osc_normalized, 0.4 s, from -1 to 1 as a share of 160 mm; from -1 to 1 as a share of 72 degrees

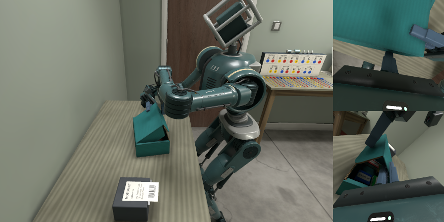R 426 18 131, 1 99 -11, 57 8 82, 7. L 355 51 142, 0 0 -100, 14 -99 0, 0. Base. Camera 431 915 635, -9 -87 -49, -100 9 2

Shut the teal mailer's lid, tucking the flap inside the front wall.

[-0.037, -0.011, -0.068, 0.011, -0.095, -0.003, 1.00, 0.020, 0.000, -0.118, 0.000, 0.000, 0.000, 0.99, 0.000, 0.000, 0.000]
